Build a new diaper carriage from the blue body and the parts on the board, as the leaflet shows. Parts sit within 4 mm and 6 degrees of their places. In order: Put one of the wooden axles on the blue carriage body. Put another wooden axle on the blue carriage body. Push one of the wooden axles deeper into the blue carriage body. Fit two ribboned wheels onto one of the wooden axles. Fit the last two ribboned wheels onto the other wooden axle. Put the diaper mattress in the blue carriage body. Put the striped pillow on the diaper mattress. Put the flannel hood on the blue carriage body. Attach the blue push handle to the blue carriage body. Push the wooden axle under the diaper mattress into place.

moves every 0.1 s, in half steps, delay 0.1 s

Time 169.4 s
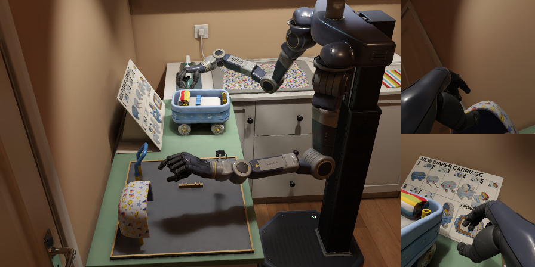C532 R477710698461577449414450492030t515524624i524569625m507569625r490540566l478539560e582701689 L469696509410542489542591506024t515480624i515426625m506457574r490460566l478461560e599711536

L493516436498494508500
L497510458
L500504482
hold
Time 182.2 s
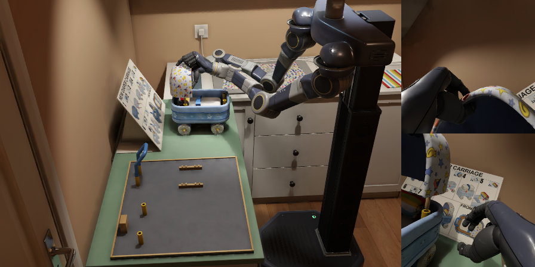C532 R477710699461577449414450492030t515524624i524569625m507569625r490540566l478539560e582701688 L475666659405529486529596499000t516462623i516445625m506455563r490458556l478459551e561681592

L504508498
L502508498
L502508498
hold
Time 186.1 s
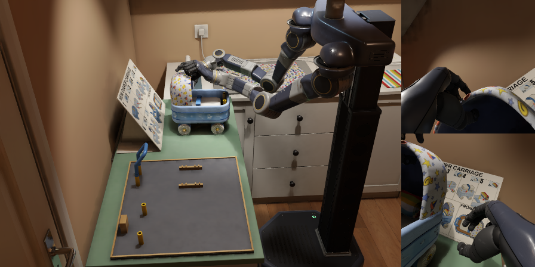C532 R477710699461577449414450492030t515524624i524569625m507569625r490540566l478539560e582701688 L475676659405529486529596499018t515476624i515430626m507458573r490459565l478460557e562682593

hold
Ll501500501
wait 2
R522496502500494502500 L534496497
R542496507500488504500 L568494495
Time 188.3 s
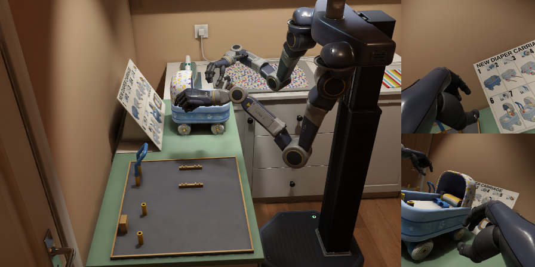C532 R512707705474572436428441464030t515524624i524569625m507569625r490540566l478539560e590701693 L478684599438573528577562510020t515477624i515429626m507457574r490459566l478461559e583709550

L444514407512512478500
L444516409512510478500
L442516407512510478500
L442516407512512478500
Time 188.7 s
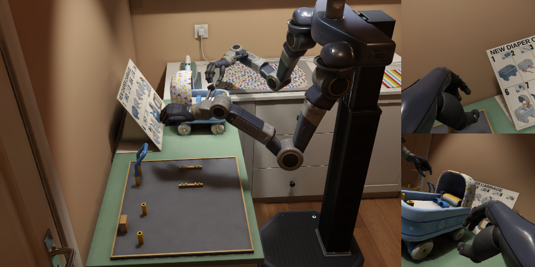C532 R512708705474572436427442464030t515524624i524569625m507569625r490540566l478539560e590701693 L465689576455579541589546508020t515477624i515429626m507457574r490459566l478461559e574705543

L444516409512510480500
L446514413512510482500
L457510431510508486500
L473506453506504490500
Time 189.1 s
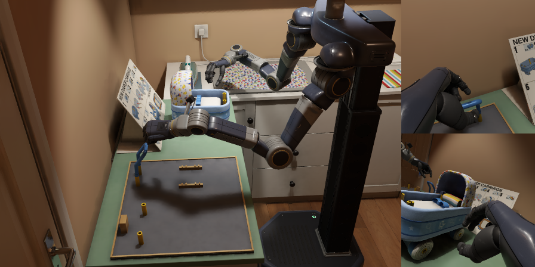C532 R512708705474572436427442464030t515524624i524569625m507569625r490540566l478539560e590701693 L454692559470581551595532505020t515477624i515429626m507457574r490459566l478461559e560696534

L488504478
hold
L502498498500500500500
hold
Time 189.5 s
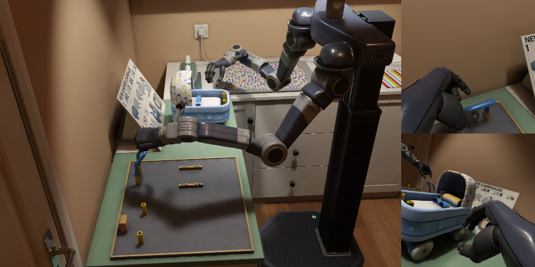C532 R512708705474572436427442464030t515524624i524569625m507569625r490540566l478539560e590701693 L448694550477580555597526503020t515477624i515429626m507457574r490459566l478461559e556691531

hold
L502500500
R502498498
L504500502
L504500502
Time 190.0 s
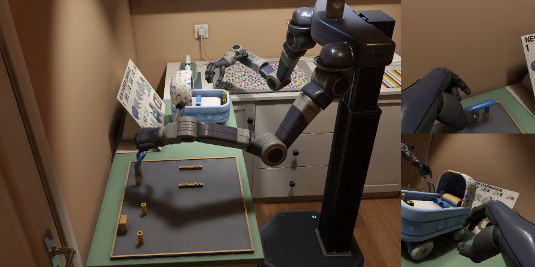C532 R512708705474572436427442464030t515524624i524569625m507569625r490540566l478539560e590701693 L448694550477580555597526503020t515477624i515429626m507457574r490459566l478461559e556691531

hold
hold
L494520514
L487540530
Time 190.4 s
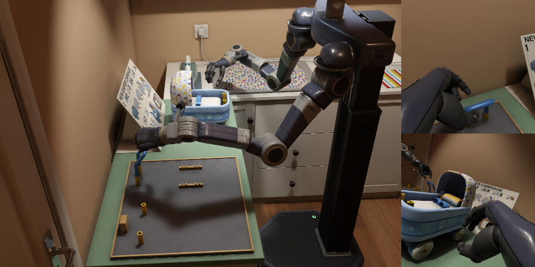C532 R512708705474572436427442464030t515524624i524569625m507569625r490540566l478539560e590701693 L448694551477580555597526503020t515477624i515429626m507457574r490459566l478461559e556691531

L489540532
L492530522
L498518510
hold
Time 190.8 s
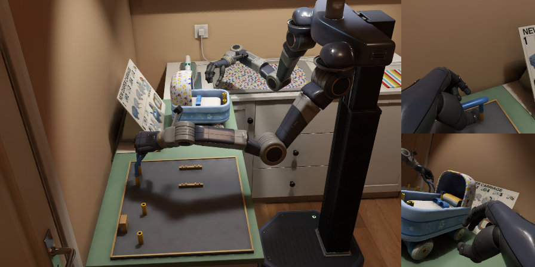C532 R512708705474572436427442464030t515524624i524569625m507569625r490540566l478539560e590701693 L446702557477580555597526502020t515477624i515429626m507457574r490459566l478461559e556692534

hold
Lt500496500i500505500
Li500506500
Lt500496500i500506500
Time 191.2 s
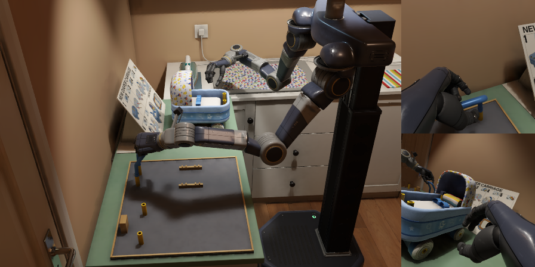C532 R512708705474572436427442464030t515524624i524569625m507569625r490540566l478539560e590701693 L446703557477580555597526503019t515477624i515430626m507457574r490459566l478461559e556692535

Lt500496500i500506499
Li500506500
Lt499497500i500505500
Lt499496500i500504500
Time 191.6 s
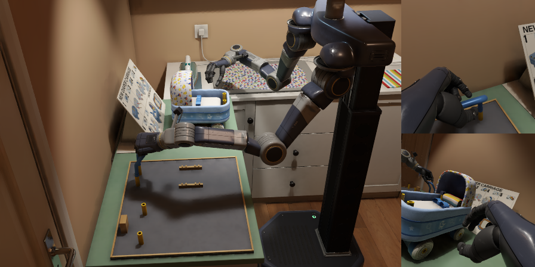C532 R512708705474572436427442464030t515524624i524569625m507569625r490540566l478539560e590701693 L445703557477580555597526503010t516471624i515437625m507457574r490459566l478461559e556692535

L502498500i501506500
Lt500496500
Lt501500500i500503500
Lt501496499i501504498r500500499
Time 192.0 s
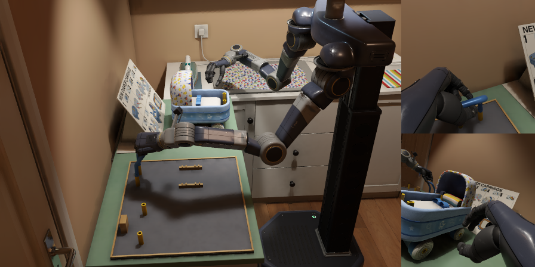C532 R512708705474572436427442464030t515524624i524569625m507569625r490540566l478539560e590701693 L445703557477580555597526503005t515469624i516442626m507457574r490459566l478461559e556692535

Lt501491497i501508496m500500497r500500497l501499498
Lt501488497i502511496
Lt501489497m500500497r500500497l501499497
Lm500500497r500500497
